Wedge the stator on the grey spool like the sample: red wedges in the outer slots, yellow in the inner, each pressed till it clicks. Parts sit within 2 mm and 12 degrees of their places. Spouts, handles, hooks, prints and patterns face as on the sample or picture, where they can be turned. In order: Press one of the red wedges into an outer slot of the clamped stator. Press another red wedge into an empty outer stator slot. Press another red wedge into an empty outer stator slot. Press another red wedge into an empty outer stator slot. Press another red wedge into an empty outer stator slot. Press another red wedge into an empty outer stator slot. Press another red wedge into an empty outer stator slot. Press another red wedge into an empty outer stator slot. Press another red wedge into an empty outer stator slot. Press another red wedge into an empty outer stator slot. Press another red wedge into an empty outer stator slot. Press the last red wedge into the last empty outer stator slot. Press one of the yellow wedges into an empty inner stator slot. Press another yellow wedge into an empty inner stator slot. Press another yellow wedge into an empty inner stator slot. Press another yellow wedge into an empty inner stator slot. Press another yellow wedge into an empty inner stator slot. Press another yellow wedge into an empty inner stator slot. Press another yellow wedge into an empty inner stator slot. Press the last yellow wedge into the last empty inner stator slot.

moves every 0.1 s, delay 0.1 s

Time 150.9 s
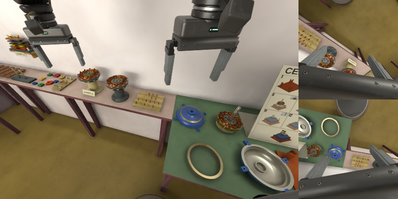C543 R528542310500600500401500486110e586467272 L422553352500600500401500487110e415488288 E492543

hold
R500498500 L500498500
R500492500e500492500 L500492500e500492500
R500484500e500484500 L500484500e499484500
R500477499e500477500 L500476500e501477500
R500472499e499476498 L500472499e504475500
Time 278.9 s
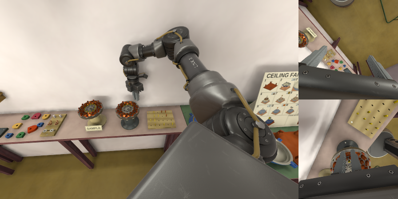C543 R486632387504600494579493439014e539539372 L363552277500600500430500428110e396488222 E454543

R552518497501480502500
R551520497501480502500
R550523497501480502500
R549526497501480502500
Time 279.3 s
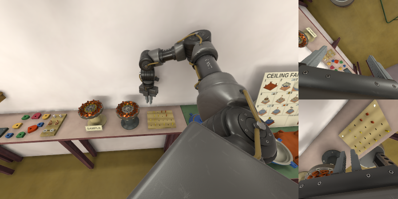C543 R507639386503600496593496463014e559544371 L363552277500600500430500428110e396488223 E454543

R546529497501480502500e543521492
R543531497501480502500e541527490
R538534498502481502500e537528490
R533536499502482501500e528525490 Le501501501
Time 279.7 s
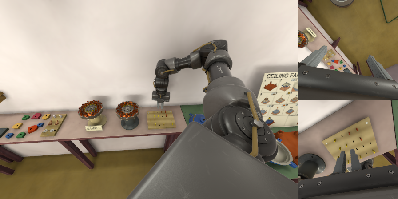C543 R526653385500600498600500494014e576553368 L363553277500600500430500428110e396488223 E454543

R524534499502487501500e514517495
R515530499501493500500e506512497
R507520499500497500500e501508499
R502511500500499500500e499505500
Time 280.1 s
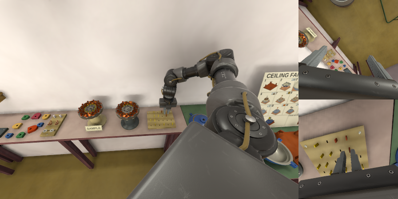C543 R533664384500600500600500506014e579559366 L363552277500600500430500428110e396488223 E454543

R500504500
hold
hold
hold
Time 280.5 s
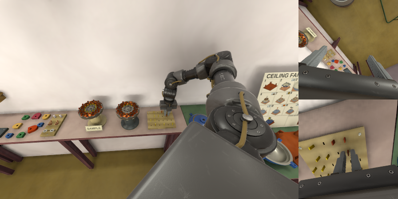C543 R534666384500600500600500507014e579560366 L363553277500600500430500428110e396488222 E454543

hold
hold
R499499499
hold
hold
R500500500
hold
R500500500500500500486
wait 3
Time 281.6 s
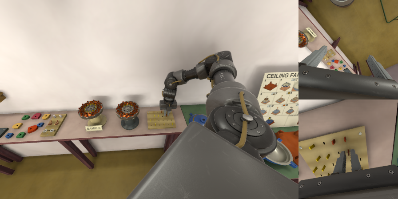C543 R533666384500600500600500506014e579560366 L363553277500600500430500428110e396488222 E454543

hold
hold
hold
R499498500
R499495500
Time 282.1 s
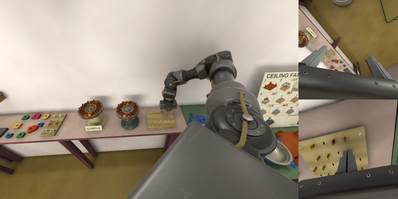C543 R533666384500600500600500506002e579560366 L363553277500600500430500428110e396488222 E454543

R499493500
R499491500
R499489499
R499488499
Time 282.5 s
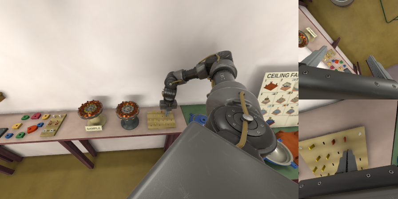C543 R533666383500600499600500507002e579559365 L363553277500600499430500428110e396488221 E454543

R499487499
hold
hold
hold
hold
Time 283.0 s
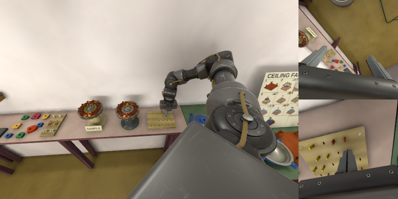C543 R533666383500600499600500507002e579559365 L363553277500600499430500428110e396488221 E454543

hold
R499487499
hold
hold
hold
hold
hold
R499487499
hold
hold
hold
hold
hold
R499487499
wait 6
R499487499
hold
hold
hold
hold
hold
R498487499
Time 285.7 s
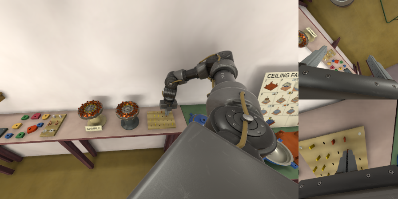C543 R533665383500600499600500506002e579559365 L363553277500600499430500428110e396488221 E454543

hold
hold
hold
R499487499
hold
R499487498
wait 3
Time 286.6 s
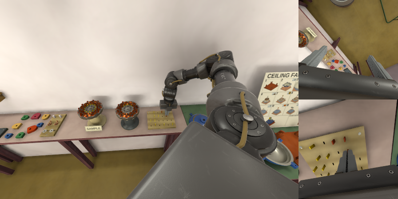C543 R533665383500600499600500506002e579559365 L363553277500600499430499428110e396488221 E454543

hold
hold
R499487498
hold
hold
hold
R499487498
hold
hold
hold
R499487498
hold
hold
hold
R499487498
hold
hold
hold
R499487498
hold
hold
hold
R499487498
hold
hold
hold
R499487498
hold
hold
hold
R499487498
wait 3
R499487498
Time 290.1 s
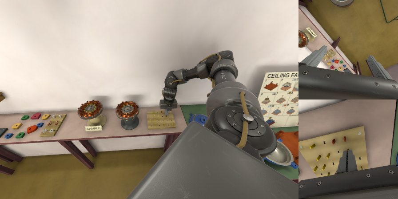C543 R533665383500600499600500506002e580559365 L363553277500600499430499428110e396488221 E454543

hold
hold
hold
R499487498
hold
hold
hold
R499487498
hold
hold
hold
R499487498
hold
hold
hold
hold
R499487498
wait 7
R499488497
hold
hold
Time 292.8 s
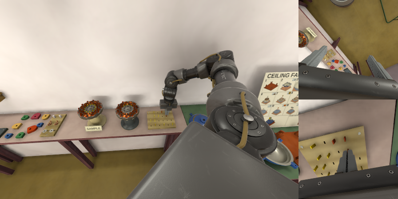C543 R533664383500600500600500506002e580559365 L363553277500600499430499428110e396488221 E454543

hold
hold
R499488497
hold
hold
hold
hold
R499488497
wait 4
R499488497
hold
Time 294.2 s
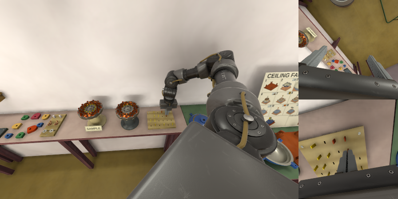C543 R533664383500600500600500506002e580559364 L363553277500600499430499428110e396488221 E454543

hold
hold
R502500499
hold
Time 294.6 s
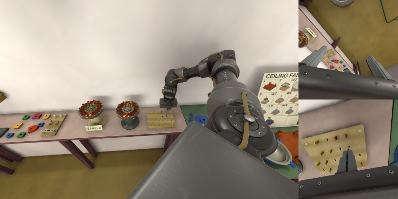C543 R533661384500600500600500506002e581558366 L363553277500600500430500428110e396488223 E454543

hold
hold
hold
hold
